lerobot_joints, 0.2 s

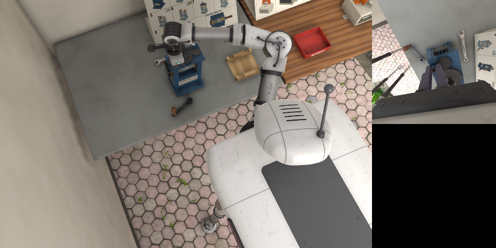R joints 43 114 -86 106 -66 87 159, 698 112 230, 0 1 -100, 99 -10 0, 12. Torso joints 649. Base. Camera -6 351 1587, 31 -12 -94, -39 -92 -1
{"j1.pos": 42.6, "j2.pos": 113.9, "j3.pos": -86.2, "j4.pos": 105.6, "j5.pos": -66.1, "j6.pos": 86.7, "j7.pos": 159.1, "grip.pos": 11, "t1.pos": 649.4, "forward.pos": 0.0, "left.pos": 0.0, "turn_left.pos": 0.0}

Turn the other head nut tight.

{"j1.pos": 42.6, "j2.pos": 113.9, "j3.pos": -86.4, "j4.pos": 105.7, "j5.pos": -66.1, "j6.pos": 86.8, "j7.pos": 159.0, "grip.pos": 24, "t1.pos": 649.3, "forward.pos": 0.0, "left.pos": 0.0, "turn_left.pos": 0.0}
